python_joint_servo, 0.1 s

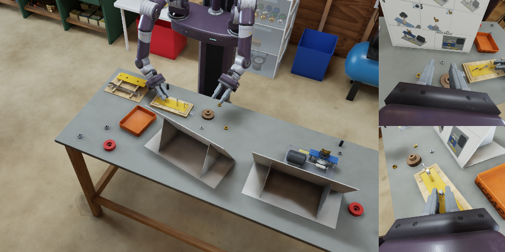R joints 3 53 33 77 -83 -51 -159, 535 -44 58, 32 75 -57, 92 -40 0, 18. L joints 23 1 78 77 -58 -39 -155, 520 250 156, 78 -26 -57, -31 -95 0, 38. Torso joints 788. Base. Camera 1763 643 1452, -60 -26 -76, -41 91 1
right.servo_j([0.058, 0.917, 0.580, 1.341, -1.445, -0.888, -2.768])
right.gripper.move(0.018)
left.servo_j([0.393, 0.010, 1.368, 1.337, -1.013, -0.682, -2.698])
left.gripper.move(0.038)
torso.move(0.788)
base.move(0.000, 0.000, 0.000)

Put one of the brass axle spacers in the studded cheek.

right.servo_j([0.057, 0.882, 0.580, 1.366, -1.453, -0.886, -2.755])
left.servo_j([0.428, 0.027, 1.375, 1.331, -1.037, -0.704, -2.709])
